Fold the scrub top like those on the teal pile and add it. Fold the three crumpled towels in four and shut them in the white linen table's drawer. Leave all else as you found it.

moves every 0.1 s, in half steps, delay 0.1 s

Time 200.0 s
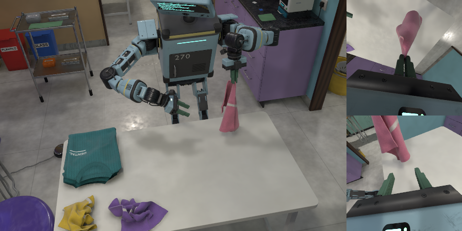C541 R511785593587550500500500400056e402761640 L569745598503598479594504534004e621715658

hold
hold
hold
hold
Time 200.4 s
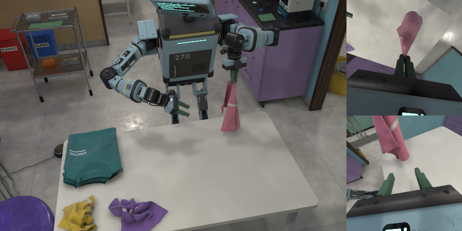C541 R511785593587550500500500400056e402761639 L569745598503598479594504534004e621715658

hold
hold
hold
hold
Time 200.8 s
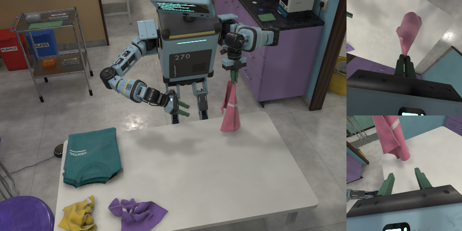C541 R511785593587550500500500400056e402761639 L569745598503598479594504534004e621715658

hold
hold
hold
hold
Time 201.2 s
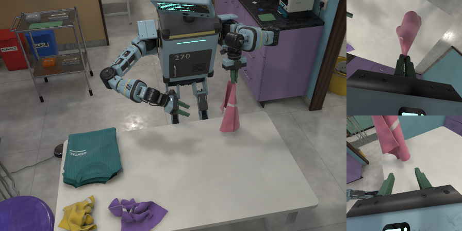C541 R511785593587550500500500400056e402761639 L569745598503598479594504534004e621715658

hold
hold
hold
hold
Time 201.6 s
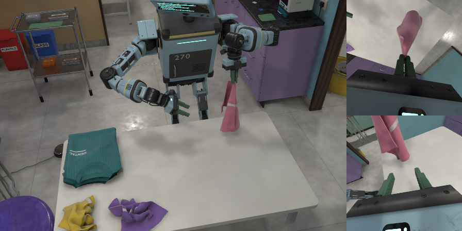C541 R511785593587550500500500400056e402761639 L569745598503598479594504534004e621715658

hold
hold
hold
hold
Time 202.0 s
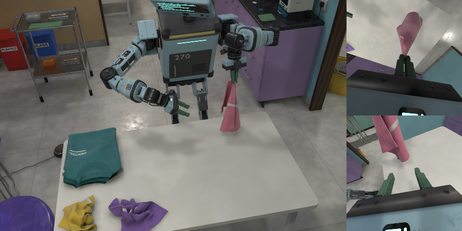C541 R511785593587550500500500400056e402761639 L569745598503598479594504534004e621715658

hold
hold
hold
hold
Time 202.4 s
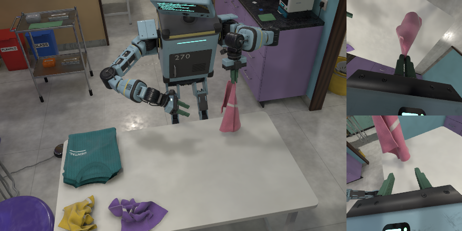C541 R511785593587550500500500400056e402761639 L569745598503598479594504534004e621715658

hold
hold
hold
hold
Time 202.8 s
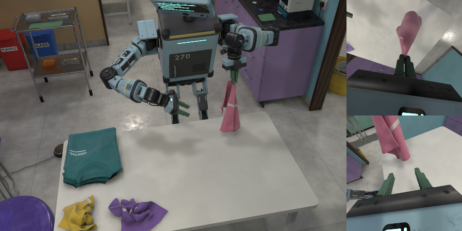C541 R511785593587550500500500400056e402761639 L569745598503598479594504534004e621715658

hold
hold
hold
hold
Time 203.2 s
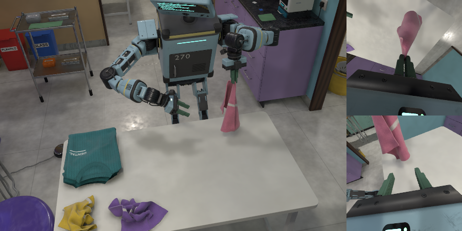C541 R511785593587550500500500400056e402761639 L569745598503598479594504534004e621715658

hold
hold
R500500498500498500500 L500500500498506500500
R502500496500496500503 L500498500498512500500
R504500494500494500500 L502498500496518500500
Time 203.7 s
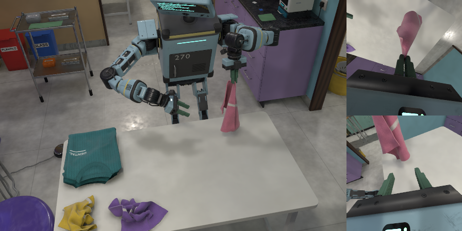C541 R511785592587550501501500400056e402761639 L569745598503598478595504532004e621716658

R506500495500492498496 L500498500494522500500
R507500493500492498500 L500498498492524501500
R507500493500492500500 L500498498492526501500
R507498493500492500500 L502498500494526502500
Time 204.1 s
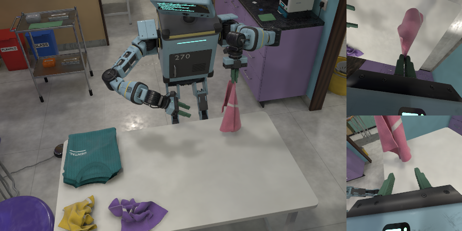C541 R512785591587549506506500400055e405762638 L569745598499596474599506516004e623717659

R505500492500492500500 L500498500494524500500
R505502492500492498500 L500498500492524501500e515500511
R505500492500492498503 L500498500492524501500
R507500493500490500500e517496487 L500498500494524502500
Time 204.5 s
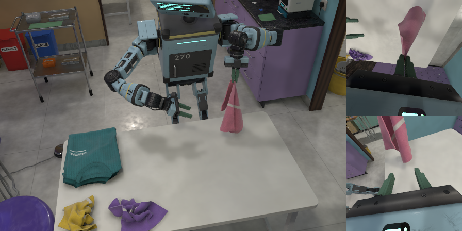C541 R513785590587549510512500401055e408763636 L569744598494595470600506500004e627718661

R507498493500490500494 L500498500494526502500
R505502492500492500500 L500498500492526501500
R505500492500492498500 L500498500492524499500
R505500492500492498500 L500498500494524500500
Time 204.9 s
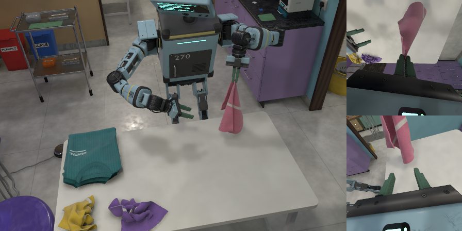C541 R515785588586548517519500402052e412763633 L569744598487593466598506479004e630720664

R507500493500492500500 L498498500494524502500
R507500493500492500500 L500498500492524501500
R507500493500492500500 L500498500492524501500
R505500492500492500500 L500498500494524502500
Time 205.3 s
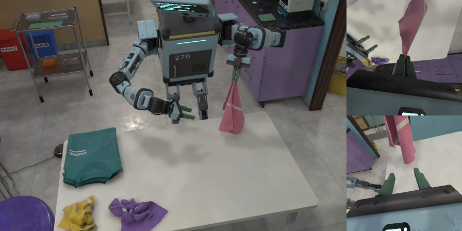C541 R516785586585548522525500403052e416763631 L569743598481591463592504462004e632722665

R505500492500492500503 L500496500494526500500
R505500492502492498500 L500498502492526499500
R505500492500492498495 L500498502492524501500
R505500492500492500500 L500498502494518502500
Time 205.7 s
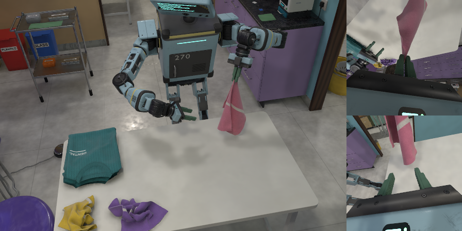C541 R517785585584547527530500405055e421763629 L569743598475590463585502447004e634724666

R504500494 L500498500496514500500
R502500498500498500500
hold
hold
